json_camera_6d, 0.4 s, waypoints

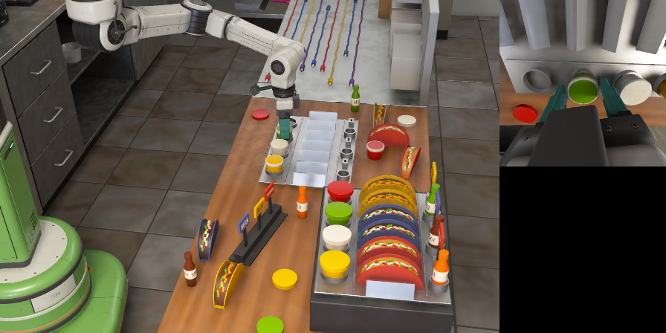R 106 -116 2002, 4 82 57, 2 57 -82, 61. Base. Camera 1917, -4 -82 -57
{"arm": {"position": [0.106, -0.116, 2.002], "rotation": [0.999, -0.043, -0.007, 0.019, 0.569, -0.822], "gripper": 0.061}, "base": [0.000, 0.000, 0.000]}

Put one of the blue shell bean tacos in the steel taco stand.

{"arm": {"position": [0.098, -0.136, 1.970], "rotation": [0.999, -0.015, -0.050, -0.033, 0.571, -0.821], "gripper": 0.061}, "base": [0.000, 0.000, 0.000]}
